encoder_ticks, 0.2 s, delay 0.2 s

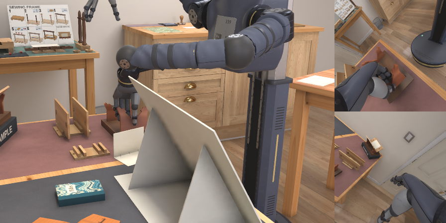R joints -12 125 30 118 100 -59 48, 481 -291 334, 0 0 -100, 100 0 0, 96, tips 15 -12 123, 21 106 124, 4 106 125, -13 107 122, -28 104 102. L joints 82 35 -91 81 106 -73 -62, 540 138 59, 2 23 -97, 24 94 23, 2, tips 17 -39 123, 21 -58 124, 4 -54 121, -12 -52 120, -27 -55 108. Torso joints 649. Base. Camera 1067 1366 510, -44 -84 -30, -89 46 2
1914,3465,2388,3391,3186,1376,2592,96,15,-12,123,21,106,124,4,106,125,-13,107,122,-28,104,102,2981,2444,1012,2968,3260,1217,1348,2,17,-39,123,21,-58,124,4,-54,121,-12,-52,120,-27,-55,108,649,0,0,2048

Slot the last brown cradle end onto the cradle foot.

1914,3465,2388,3391,3186,1376,2592,96,15,-12,123,21,106,124,4,106,125,-13,107,122,-28,104,102,2972,2434,1014,2943,3275,1200,1338,0,19,-58,115,21,-49,120,5,-47,118,-12,-52,120,-27,-55,109,649,0,0,2048
